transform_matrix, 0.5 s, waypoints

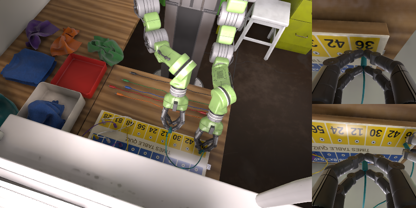R 569 75 162, 46 5 -88, -10 100 0, 0, tips 18 -5 146, 18 7 146, -18 11 148, -18 -7 147. L 586 228 72, 53 -2 -85, 0 100 -2, 0, tips 18 5 146, 18 -8 146, -18 -9 147, -18 8 146. Base. Camera 911 99 942, -46 -13 -88, -30 95 2
right matrix: -0.880 -0.099 0.464 0.569 -0.087 0.995 0.048 0.075 -0.467 0.002 -0.884 0.162; gripper: 0.000; thumb: 0.018 -0.005 0.146; index: 0.018 0.007 0.146; middle: -0.018 0.011 0.148; ring: -0.018 -0.007 0.147
left matrix: -0.851 -0.001 0.525 0.586 -0.014 1.000 -0.020 0.228 -0.525 -0.024 -0.851 0.072; gripper: 0.000; thumb: 0.018 0.005 0.146; index: 0.018 -0.008 0.146; middle: -0.018 -0.009 0.147; ring: -0.018 0.008 0.146
base: 0.000 0.000 0.000

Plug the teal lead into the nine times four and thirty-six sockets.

right matrix: -0.868 -0.042 0.496 0.616 -0.038 0.999 0.019 0.095 -0.496 -0.002 -0.868 0.164; thumb: 0.018 -0.002 0.145; index: 0.018 0.003 0.144; middle: -0.018 0.004 0.145; ring: -0.018 0.000 0.144
left matrix: -0.850 -0.001 0.527 0.584 -0.014 1.000 -0.020 0.228 -0.527 -0.024 -0.850 0.079; gripper: 0.026; thumb: 0.018 0.021 0.147; index: 0.018 -0.021 0.146; middle: -0.018 -0.021 0.146; ring: -0.018 0.021 0.146
